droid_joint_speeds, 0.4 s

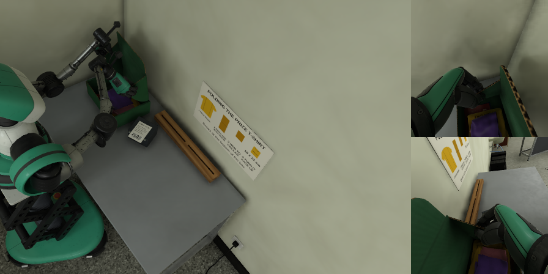R joints 81 -12 -77 57 26 -112 172, 590 68 261, 71 6 -70, -12 -97 -21, 0, tips 16 43 122, 20 55 125, 5 58 125, -13 62 122, -28 55 109. L joints 53 10 -7 82 -16 -114 95, 612 319 265, 39 -17 -91, 11 -97 22, 0, tips 16 -39 124, 21 -51 125, 4 -52 124, -12 -52 120, -27 -50 109. Torso joints 313. Base. Camera -49 -825 1534, 48 30 -82, 74 -64 19

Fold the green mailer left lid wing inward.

[-0.47, 0.04, 0.25, 0.38, -0.79, -0.11, -0.02, 0.99, 0.000, 0.000, 0.000, 0.000, 0.000, 0.000, 0.001, 0.004, 0.005, 0.000, 0.000, 0.000, 0.000, 0.000, 0.000, -0.43, 0.03, 0.09, 0.56, 0.02, 0.14, 0.11, 1.00, 0.000, 0.000, 0.000, -0.002, 0.011, -0.006, 0.000, 0.004, -0.002, 0.001, -0.002, 0.002, 0.000, 0.000, 0.000, 0.000, 0.000, 0.000, 0.000]
